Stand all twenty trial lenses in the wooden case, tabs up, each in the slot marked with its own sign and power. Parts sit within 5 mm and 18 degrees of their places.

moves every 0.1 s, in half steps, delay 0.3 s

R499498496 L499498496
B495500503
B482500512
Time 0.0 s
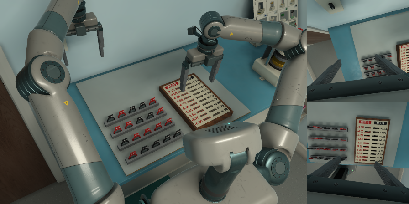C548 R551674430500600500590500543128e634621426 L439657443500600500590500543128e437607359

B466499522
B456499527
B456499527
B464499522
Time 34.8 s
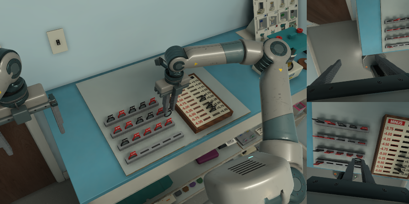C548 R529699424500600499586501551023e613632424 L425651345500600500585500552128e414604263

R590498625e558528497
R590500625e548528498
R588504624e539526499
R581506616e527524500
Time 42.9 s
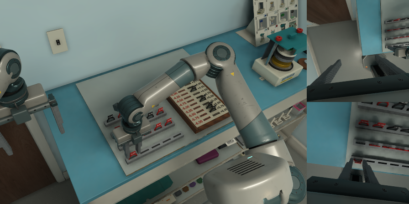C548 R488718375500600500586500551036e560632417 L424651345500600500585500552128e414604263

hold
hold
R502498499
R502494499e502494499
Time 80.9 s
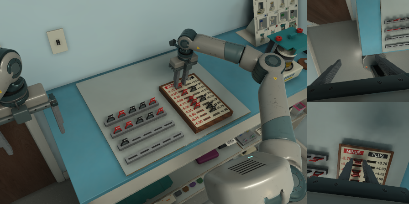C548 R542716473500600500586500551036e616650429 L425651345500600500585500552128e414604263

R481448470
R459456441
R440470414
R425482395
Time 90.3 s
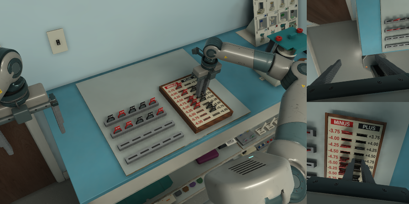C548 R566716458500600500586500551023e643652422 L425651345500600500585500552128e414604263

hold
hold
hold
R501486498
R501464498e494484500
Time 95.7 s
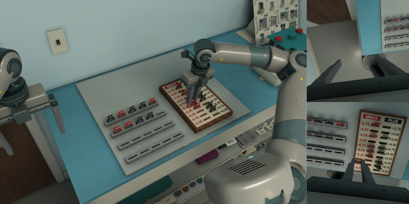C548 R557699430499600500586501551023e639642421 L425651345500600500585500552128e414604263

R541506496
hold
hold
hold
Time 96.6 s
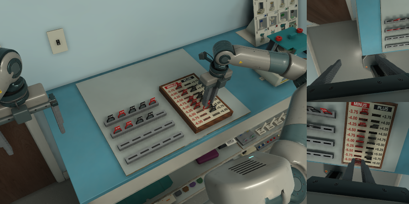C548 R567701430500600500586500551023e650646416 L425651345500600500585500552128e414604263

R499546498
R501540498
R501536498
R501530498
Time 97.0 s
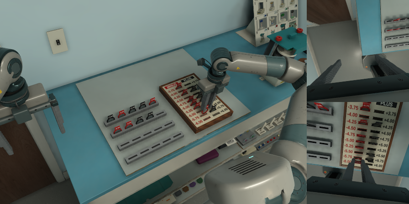C548 R567710430500600500586500551023e651649417 L425651345500600500585500552128e414604263

R499520498
hold
hold
hold
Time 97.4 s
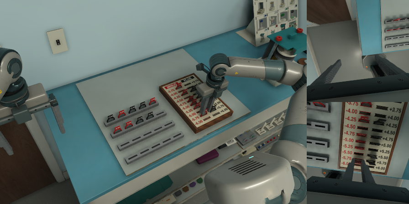C548 R567715430500600500586500551023e651651417 L425651345500600500585500552128e414604263

hold
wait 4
R499498496500500500513
hold
hold
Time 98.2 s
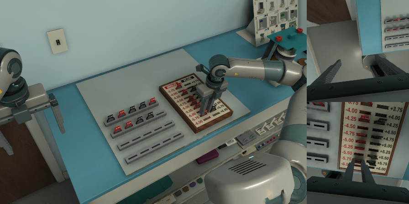C548 R567716430500600500586500551023e651652417 L425651345500600500585500552128e414604263

hold
R501486498
R502464499
R485450498
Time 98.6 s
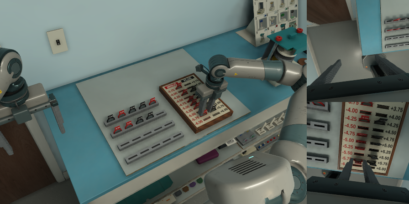C548 R567716429500600500586500551036e651651418 L425651345500600500585500552128e414604263

R455450495
R420462493e421460528
R393476491e396460536
R378488489e381464536
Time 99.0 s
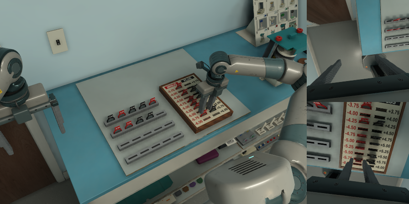C548 R565710429500600500586500551036e649649418 L425651345500600500585500552128e414604263

R371496487e372472534
R371500487e371476529
R369502487
R369504487
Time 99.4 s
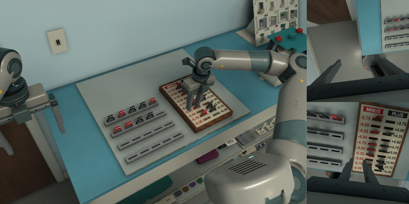C548 R547707428501600500586500551036e631643424 L425651345500600500585500552128e414604263

R369508487
R375510488
R386510489e388498503
R405510491
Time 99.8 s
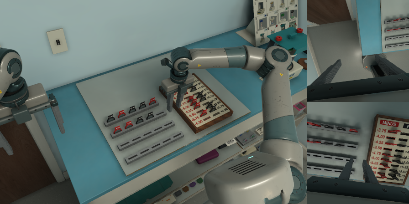C548 R525708427501600500586500551036e610640427 L425651345500600500585500552128e414604263

R427508493
R453506495
R474504497
hold
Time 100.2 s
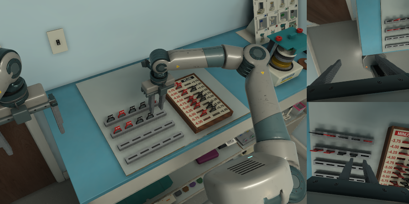C548 R507710425501600500586500551036e593640428 L424651345500600500585500552128e414604263

hold
hold
hold
hold
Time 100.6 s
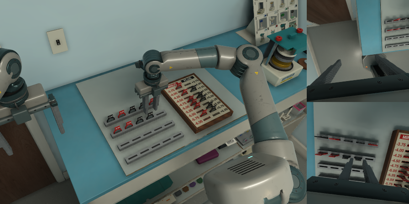C548 R505711425500600500586500551036e590640428 L424651345500600500585500552128e414604263

R504498499
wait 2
R504516501
R506534500
R506542500
R506536498
R504522499
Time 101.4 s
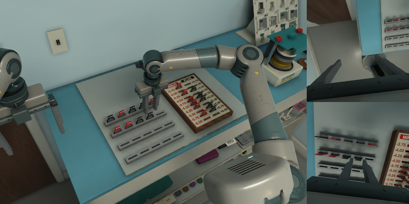C548 R505712425500600500586500551036e591641428 L424651345500600500585500552128e414604263

hold
hold
hold
R502498499500500500464
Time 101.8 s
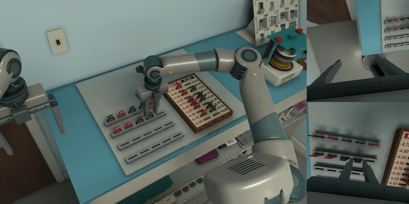C548 R506717426500600500586500551036e591644429 L424651345500600500585500552128e414604263

hold
hold
hold
R502496499
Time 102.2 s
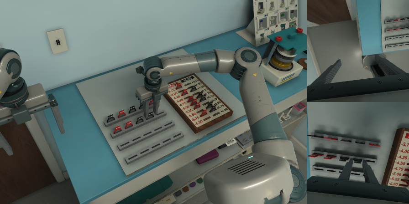C548 R506718426500600500586500551023e591644429 L424651345500600500585500552128e414604263

R502476499
R506454500
R525438507
R553436515e548470494
R583442525e578476495
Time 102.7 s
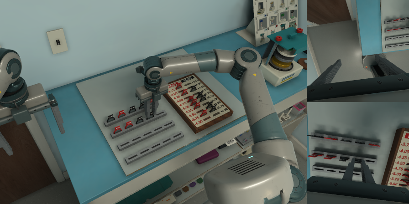C548 R506716426500600500586500551023e591643428 L424651345500600500585500552128e414604263

R604450533e594482494
R618460538
R624466538
R627472539
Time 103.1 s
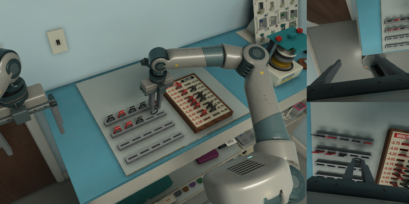C548 R514706428500600500586500551023e602639427 L424651345500600500585500552128e414604263

R627476539
R627480539e609514480
R627484539e606516476
R629488538e603518473
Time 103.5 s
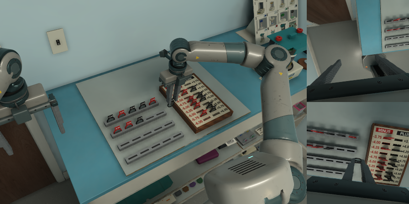C548 R536701436500600500586500551023e621640426 L425651345500600500585500552128e414604263

R627494539e596526473
R618500538e587526471
R604504533
R583506525
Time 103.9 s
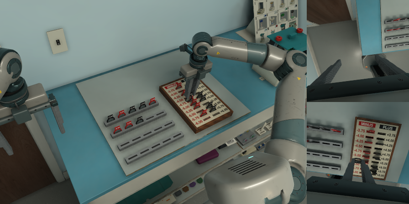C548 R554699441499600500586501551023e638643421 L425651345500600500585500552128e414604263

R562508517
R536506510
hold
hold
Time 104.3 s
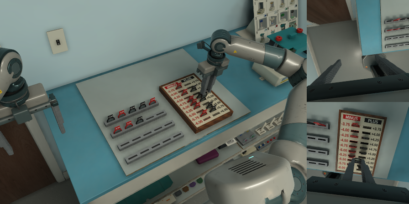C548 R570700447500600500586501551023e650647417 L425651345500600500585500552128e414605263

hold
R501498498
hold
hold
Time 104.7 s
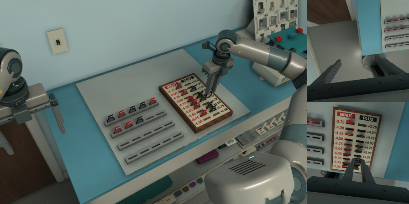C548 R573701448500600500586500551023e651648417 L425651345500600500585500552128e414604263

hold
hold
R499496496
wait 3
R499522498
R499544498
R499556498
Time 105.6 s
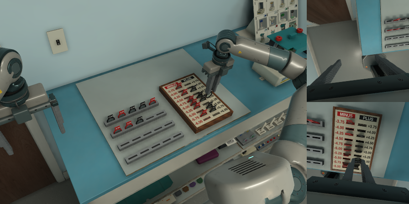C548 R573700447500600500586500551023e651648417 L425651345500600500585500552128e414604263

R499552498
R499546498
R501540498e502512501
R501536498e502510501
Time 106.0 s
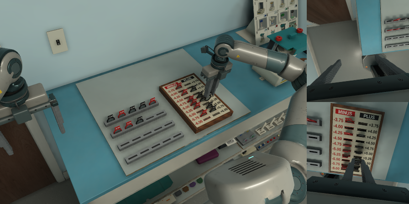C548 R573708448500600500586500551023e651651417 L425651345500600500585500552128e414604263

R501530498e501508502
R499520498
hold
hold
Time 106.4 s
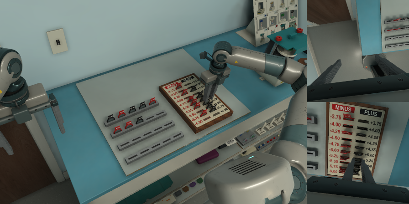C548 R573715448500600500586500551023e652653417 L425651345500600500585500552128e414604263

hold
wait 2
R501498498500500500513
hold
hold
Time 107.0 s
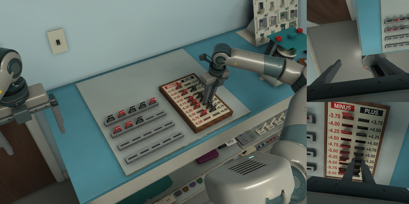C548 R573716448500600500586500551023e652653417 L425651345500600500585500552128e414604263

hold
R499486498
R499464498
R481450491
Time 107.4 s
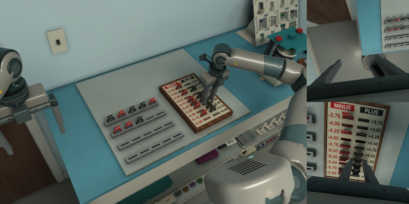C548 R573716448500600500586500551036e652653417 L425651345500600500585500552128e414604263

R450450480
R412462466e429466528
R384476454e404464535
R367486448e388462536
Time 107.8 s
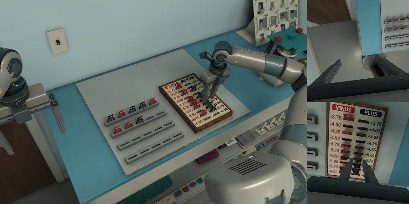C548 R570710447500600500586500551036e650651418 L425651345500600500585500552128e414604263

R360494444e379466535
R357498443e371470531
R357500443e366476526
R357504443e362480521
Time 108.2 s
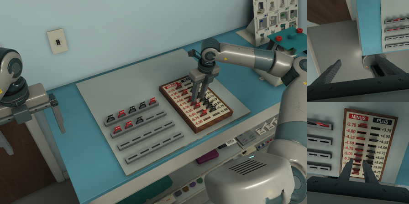C548 R553707441501600500586500551036e634644424 L425651345500600500585500552128e414604263

R357506443e360484515
R355506443e358486507
R357508443
R363508447
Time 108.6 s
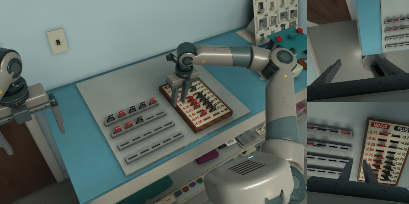C548 R530707432501600500586499551036e612640427 L425651345500600500585500552128e414604263

R377510452
R397508458
R421508467
R447504476
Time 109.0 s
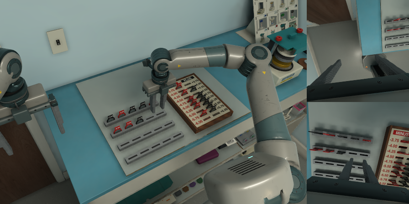C548 R507709424501600500586499551036e590639427 L424651345500600500585500552128e414604263

R471502488
hold
hold
hold
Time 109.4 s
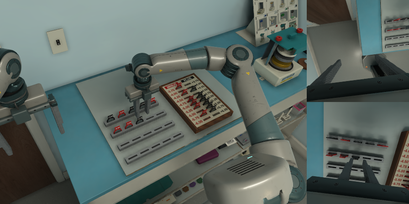C548 R495710419501600500586499551036e579640426 L424651345500600500585500552128e414604263

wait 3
R504500501
hold
hold
R504498499
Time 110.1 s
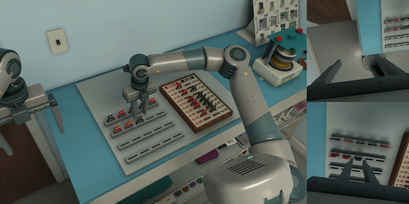C548 R494710419500600500586500551036e578640426 L424651345500600500585500552128e414604263

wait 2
R504516499e498504501
R503534497
R503542497
R504536499
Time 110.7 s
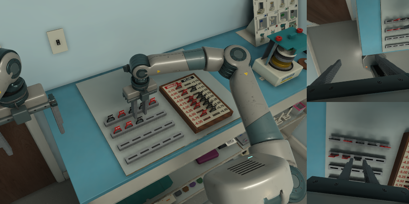C548 R494711419500600500586500551036e579640426 L424651345500600500585500552128e414604263

R502522499
hold
hold
hold
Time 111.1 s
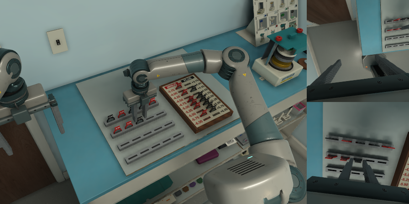C548 R494717419500600500586500551036e578643426 L424651345500600500585500552128e414604263

R504500499501500502464
hold
hold
R502498499500500500500
R502486499
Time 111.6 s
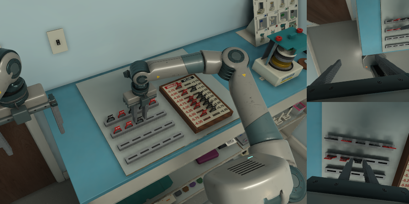C548 R494718419500600500586500551023e579643427 L424651345500600500585500552128e414604263

R502464499
R511444509
R531434526
R553436551
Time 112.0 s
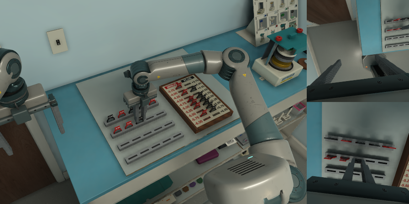C548 R494716419500600500586500551023e579642426 L424651345500600500585500552128e414604263

R574444572e569484506
R587458587e578492508
R595468594e581498507
R598474596
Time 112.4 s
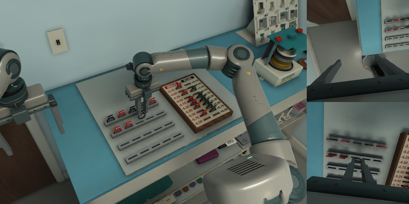C548 R499707424500600500586500551023e586639426 L424651345500600500585500552128e414604263

R598478598
R598482598
R601486599
R601488599e563512500
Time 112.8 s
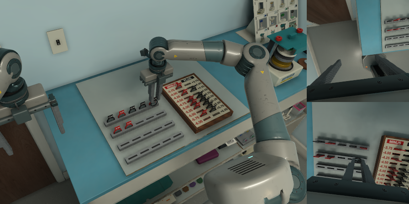C548 R515702440499600500586501551023e600639427 L424651345500600500585500552128e414604263

R601492599e556512500
R599492600e549510498
R598496598
R595498593
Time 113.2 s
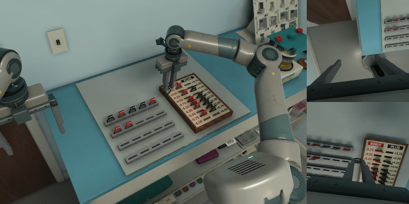C548 R529700455499600499586501551023e611641428 L425651345500600500585500552128e414604263

R586500585
R574502572
R557504556
R540502536
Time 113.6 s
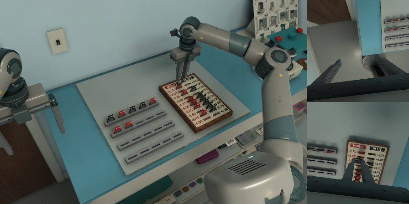C548 R544699470499600499586501551023e618643427 L425651345500600500585500552128e414604263

R522500518
R511498507
hold
hold
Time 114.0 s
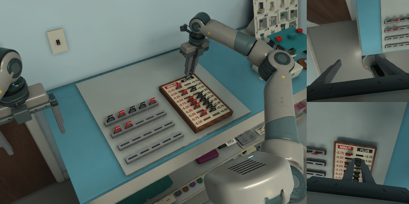C548 R553700479500600500586501551023e620645427 L425651345500600500585500552128e414604263

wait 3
R499498496
R497498497
hold
hold
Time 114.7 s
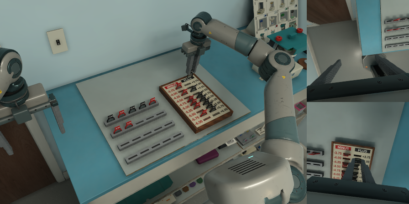C548 R554700480500600500586500551023e621645427 L425651345500600500585500552128e414604263

hold
R501522498
R501544498
R501556498
R499554498
